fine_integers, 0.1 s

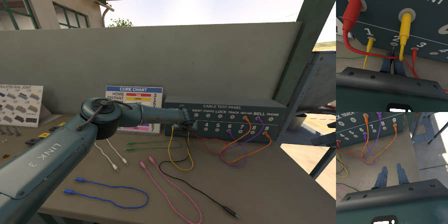R 448 -415 235, 59 0 -81, 0 -100 0, 26. L 681 -13 85, 66 0 -75, 0 -100 0, 11. Base. Camera 120 11 466, 90 11 -43, 12 -99 0
44776,-41492,23508,29836,37,9763,2612,68111,-1341,8513,-29356,7,-11126,1057,0,0,0

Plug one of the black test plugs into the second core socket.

44794,-41470,23510,29839,37,9760,2612,68720,-1366,8515,-29386,23,-11107,3,27,5,1
